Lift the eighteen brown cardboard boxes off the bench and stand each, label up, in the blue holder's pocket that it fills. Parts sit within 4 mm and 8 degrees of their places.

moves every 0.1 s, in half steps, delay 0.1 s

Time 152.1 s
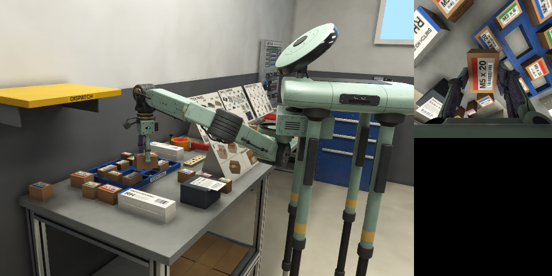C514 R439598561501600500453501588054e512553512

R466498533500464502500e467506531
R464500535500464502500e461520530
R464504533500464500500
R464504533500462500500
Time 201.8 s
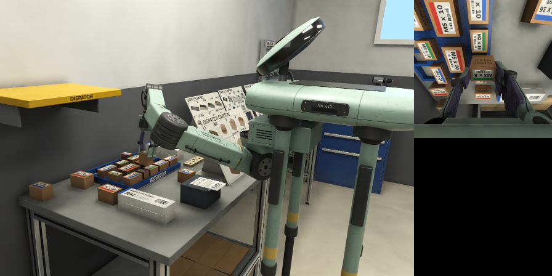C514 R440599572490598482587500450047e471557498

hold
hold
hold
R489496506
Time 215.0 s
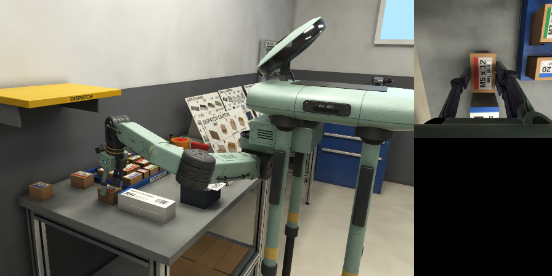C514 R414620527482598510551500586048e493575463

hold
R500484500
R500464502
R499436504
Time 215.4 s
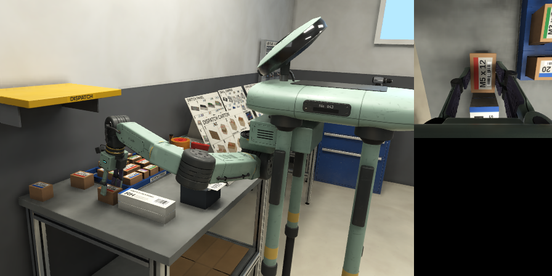C514 R414617527482598511551500586048e493573463

R498418510
R504422527505506507500
R511442542510512512500
R522464550515516519500
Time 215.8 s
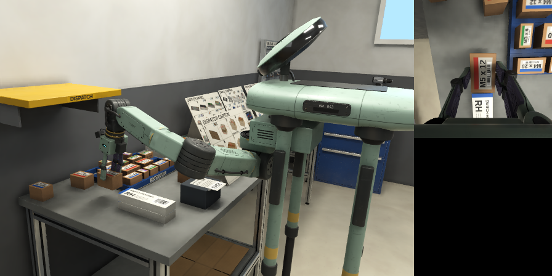C514 R415602533478596515555500584048e493567465

R534478554519518521500
R537488573517520521500
R534492592515524519500e490530498
R530498606514526516500
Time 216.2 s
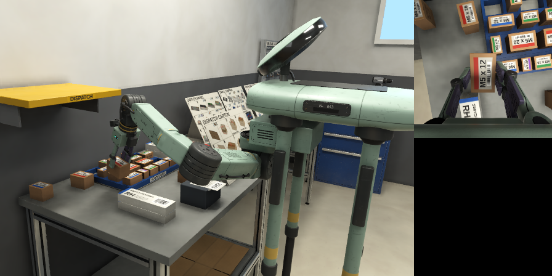C514 R421599545468591528565499576048e495572462

R523500609514526514500
R515500612514528512500
R507502610513530510500
R501504609511532508500
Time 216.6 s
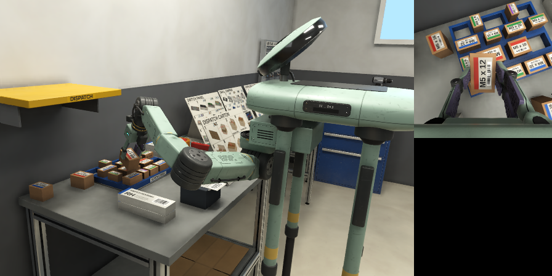C514 R426599569466584543579500562048e486577469

R493502608511534508500
R487502597508534503500
R482502590506536501500
R478500577500536498500
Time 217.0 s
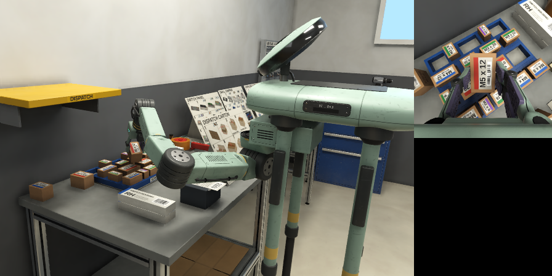C514 R424600591477580555592500539048e473581482

R476500563497536495500
R472500550491536494500
R469500540486534496500
R465498529485532496500
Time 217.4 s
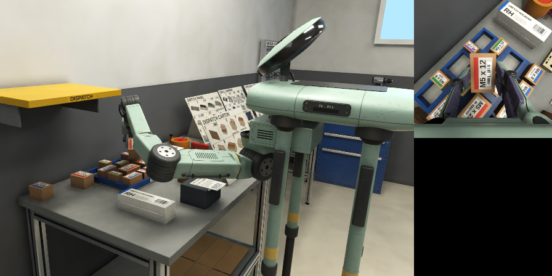C514 R418600604495583556599497513048e464581500

R461498518480530497500
R454498507478528500500
R452500498477526504500
R445500489476526508500
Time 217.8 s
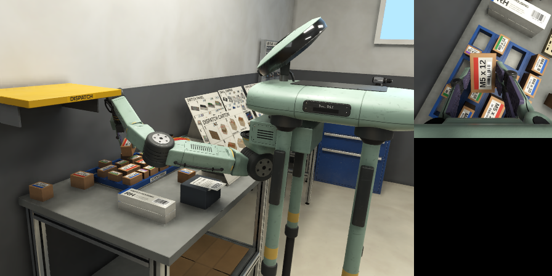C514 R409600607509590542599495491048e459575520

R442500481476526510500
R441502474476526512500
R445502475477526515500
R456504483481528515500
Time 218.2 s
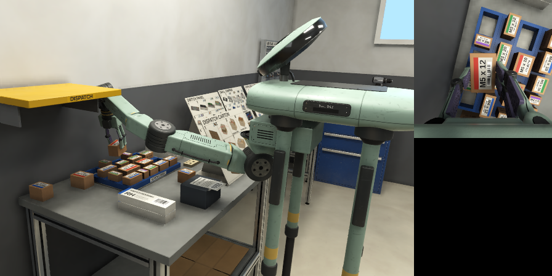C514 R397601603509596525596498471048e460569538

R474504496488530514500
R503506517495524505500
R527506535500516498500
R529510537503508494500
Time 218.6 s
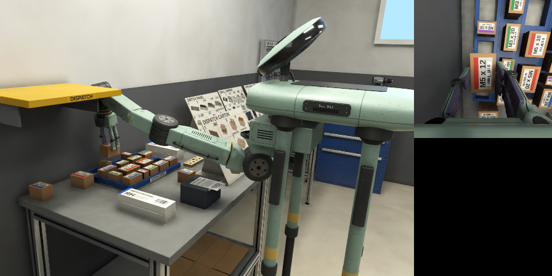C514 R395602605507598517589501454048e461569545

R518514527503504496500
R506510513
hold
hold
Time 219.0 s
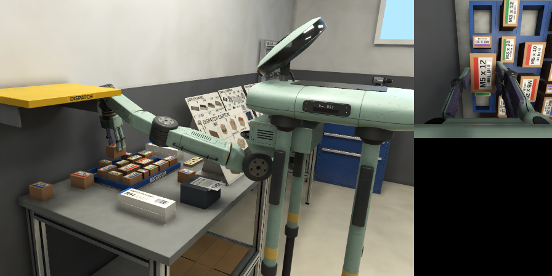C514 R398604610510598518587500451048e460570546

hold
R500518502
R500534502
R500542500
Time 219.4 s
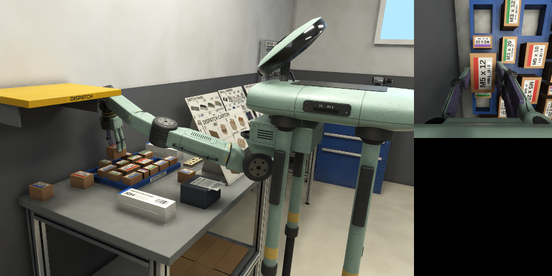C514 R398608610510598518587500451048e460572545

R500538500
R500532500
R500528500
R500528500
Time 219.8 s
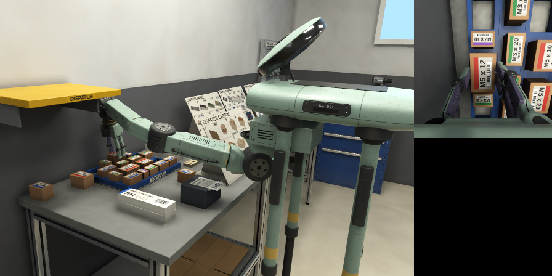C514 R398616610510598518587500451048e459576542

R500526500
R500516500
hold
hold
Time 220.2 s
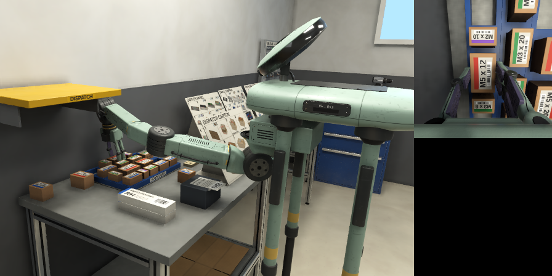C514 R398619610510598518587500451048e458578541

R500502500500500500510
R500502500500500500508
hold
hold
hold
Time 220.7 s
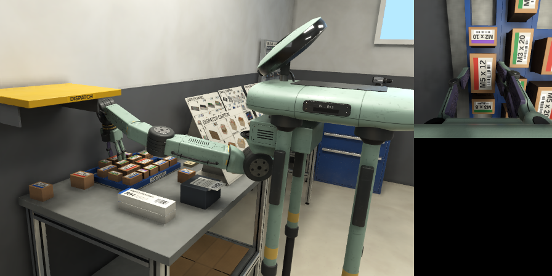C514 R398619610510598518587500451056e458578541

hold
R500488500
R500464500
R506450491500496502507
R512450476501486504500
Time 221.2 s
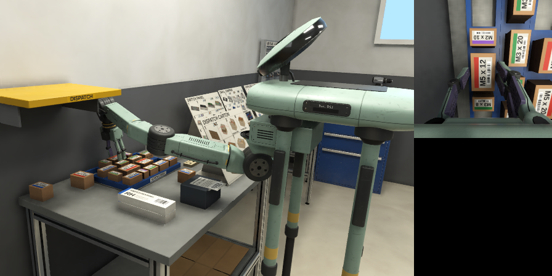C514 R398614610510598518587500451056e459575541

R521460469505476505500
R535470473509470507500
R538480478509466509500
R528486474511464508500
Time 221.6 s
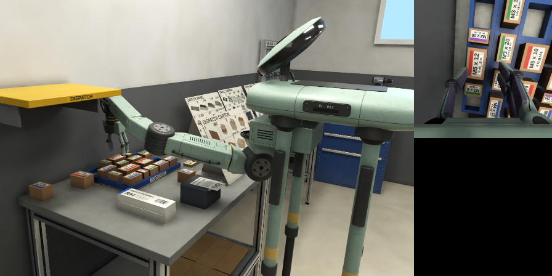C514 R404607604500597523595507469063e460572522

R517488470513466508500
R509490469513466508500
R505490470513464510500
R501492470513464510500
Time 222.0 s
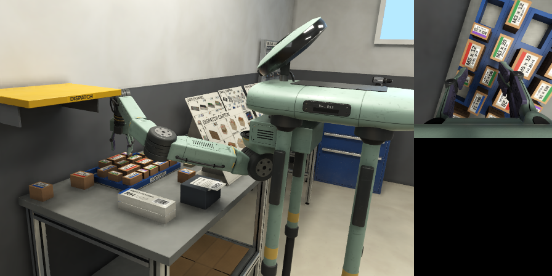C514 R407604598486595529599516495063e464572506

R499492467513466510500
R497492467515468510500
R495492467515468510500
R495494465515466510500e524506449
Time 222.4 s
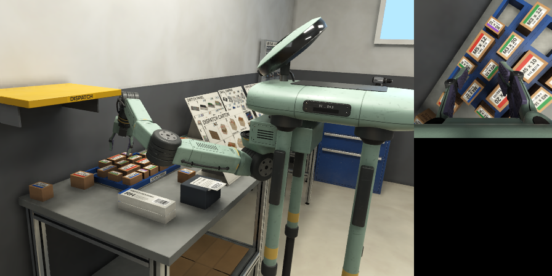C514 R407602591470589533595523523063e469571494

R496496463514466512500e526508449
R498496461516468513500
R499496457518468511500
R500496451518468511500
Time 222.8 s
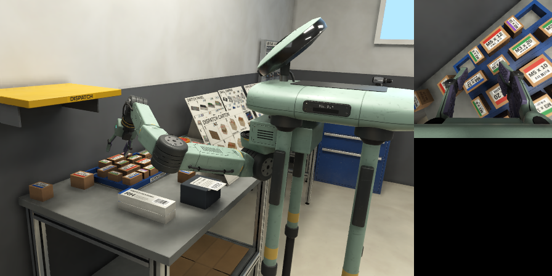C514 R406601583454582534584527548063e475573483

R497498445518468511500
R497500441519470509500
R493504432521470507500
R484506421523470506500
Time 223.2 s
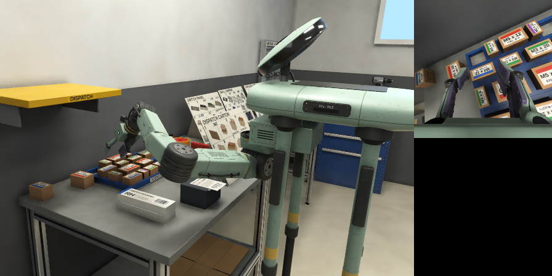C514 R406601571440573533567524570063e484577471

R467510414524474504500
R447512413524476504500
R427512422520482503500
R411512433516488501500
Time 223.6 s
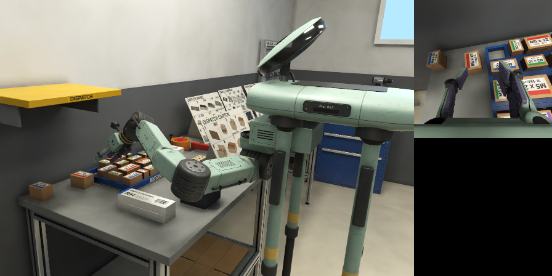C514 R397603553432565533552512585063e491587462

R401510448512492500500
R395508459508494499500
R392506467506494499500
R394506467506496499500
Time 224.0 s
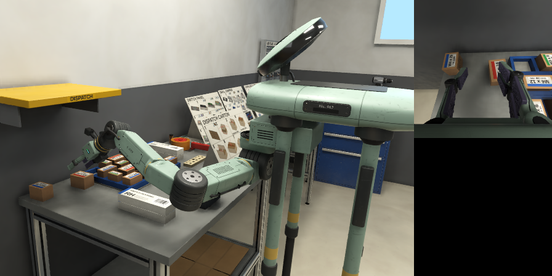C514 R376605542430563534547504588063e485592468

R401506462504496499500
R410506453503498496500
R430506454
R456508461
